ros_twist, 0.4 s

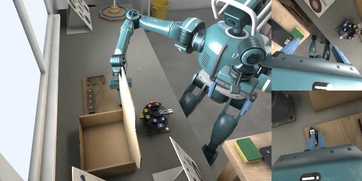R 471 -298 36, 32 44 -84, 80 -60 -1, 11. L 401 150 322, 0 0 -100, 0 -100 0, 110. Base. Camera 985 250 878, -52 -47 -71, -68 74 2

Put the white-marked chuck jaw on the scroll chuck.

right_twist: {linear: {x: -0.011, y: 0.000, z: 0.038}, angular: {x: 0.00, y: 0.00, z: 0.00}}
right_gripper: {position: 0.000}
left_twist: {linear: {x: 0.000, y: 0.000, z: 0.000}, angular: {x: 0.00, y: 0.00, z: 0.00}}
left_gripper: {position: 0.110}
cmd_vel: {linear: {x: 0.000, y: 0.000}, angular: {z: 0.000}}
